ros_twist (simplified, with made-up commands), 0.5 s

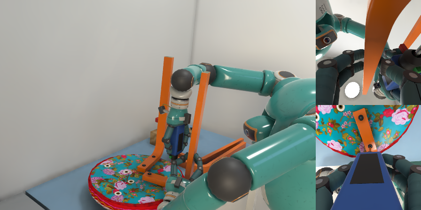R 429 102 230, 2 2 -100, -51 -86 -3, 35, tips 0 -24 145, 12 28 146, -12 28 146. L 366 120 210, -24 -83 50, 96 -27 2, 13, tips 0 18 145, 12 -12 146, -12 -12 145. Base. Camera 364 1021 663, 13 -95 -30, -98 -16 7

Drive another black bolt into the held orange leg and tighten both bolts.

right_twist: {linear: {x: -0.001, y: 0.000, z: -0.002}, angular: {x: 0.00, y: 0.00, z: 0.00}}
right_gripper: {position: 0.020}
right_thumb: {thumb_x: 0.000, thumb_y: 0.000, thumb_z: 0.000}
right_index: {index_x: 0.000, index_y: 0.000, index_z: 0.000}
right_middle: {middle_x: 0.000, middle_y: 0.000, middle_z: 0.000}
left_twist: {linear: {x: 0.000, y: 0.000, z: 0.000}, angular: {x: 0.00, y: 0.00, z: 0.00}}
left_gripper: {position: 0.000}
left_thumb: {thumb_x: 0.000, thumb_y: 0.000, thumb_z: 0.000}
left_index: {index_x: 0.000, index_y: 0.000, index_z: 0.000}
left_middle: {middle_x: 0.000, middle_y: 0.000, middle_z: 0.000}
cmd_vel: {linear: {x: 0.000, y: 0.000}, angular: {z: 0.000}}
